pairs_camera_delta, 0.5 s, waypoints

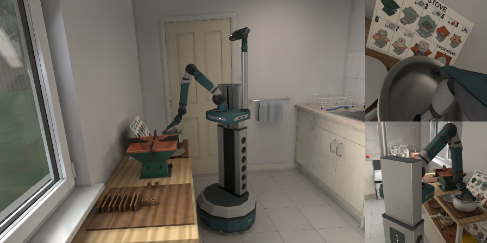R -88 129 1997, 13 99 0, -94 13 32, 96, tips 14 -25 115, 21 126 110, 5 123 113. Base. Camera 668, -6 -97 -23

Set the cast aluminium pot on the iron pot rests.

position x=+1 y=-1 z=+0 rotation rx=-0.7 ry=+1.3 rz=+0.4 thumb thumb_x=+2 thumb_y=+14 thumb_z=+7 index index_x=+0 index_y=-15 index_z=+8 middle middle_x=-1 middle_y=-8 middle_z=+4 | base forward=+0 left=+0 turn_left=+0.0
